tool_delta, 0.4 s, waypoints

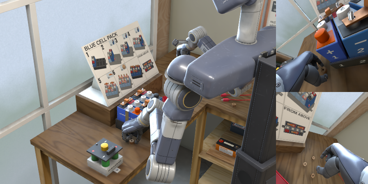R 237 912 1780, 0 100 1, -34 -1 94, 16, tips 15 25 124, 16 69 125, 7 43 74, -10 40 66, -21 39 60. L -17 1070 1335, 0 100 0, 96 0 -28, 16, tips 15 -25 124, 15 -69 126, 6 -43 74, -10 -40 66, -21 -39 60. Base. Camera 1085, 1 52 85, 100 -1 0

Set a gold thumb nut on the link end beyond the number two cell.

R500500500501500499500t500500500i500500500m500500500r500500500l500500500 L501500500500500500491t500494500i501509499m500500500r500499499l500500500 B500500500
